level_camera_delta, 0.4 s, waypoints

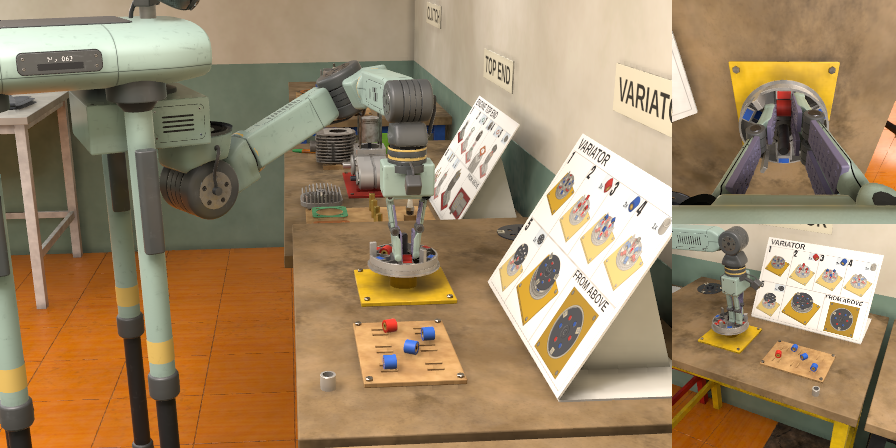R 111 469 1379, 0 100 0, -100 0 -6, 16. Base. Camera 555, 0 30 96, 100 1 0

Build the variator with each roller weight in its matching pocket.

R500500500500500500515 B500500500
